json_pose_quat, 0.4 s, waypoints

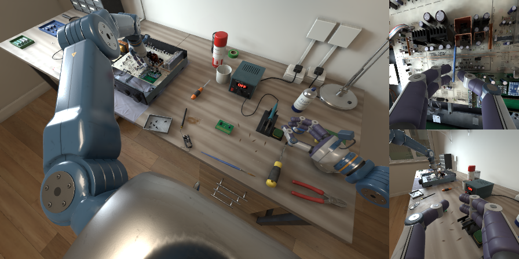R 518 -81 180, 41 90 -17, 91 -42 0, 19, tips 0 -18 145, 12 17 147, -12 18 147. L 623 653 63, 19 22 -96, -11 -96 -24, 11, tips 0 15 145, 12 -13 146, -12 -13 146. Camera 135 35 607, 44 27 -86, 52 -86 -1
{"right": {"position": [0.518, -0.081, 0.180], "rotation": [0.349, -0.644, -0.413, -0.541], "gripper": 0.019, "thumb": [0.000, -0.018, 0.145], "index": [0.012, 0.017, 0.147], "middle": [-0.012, 0.018, 0.147]}, "left": {"position": [0.623, 0.653, 0.063], "rotation": [0.118, -0.987, 0.068, -0.087], "gripper": 0.011, "thumb": [0.000, 0.015, 0.145], "index": [0.012, -0.013, 0.146], "middle": [-0.012, -0.013, 0.146]}}

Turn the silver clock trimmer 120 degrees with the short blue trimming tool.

{"right": {"thumb": [0.000, -0.019, 0.145], "index": [0.012, 0.018, 0.146], "middle": [-0.012, 0.018, 0.146]}, "left": {"position": [0.623, 0.654, 0.057], "index": [0.012, -0.014, 0.146], "middle": [-0.012, -0.014, 0.146]}}
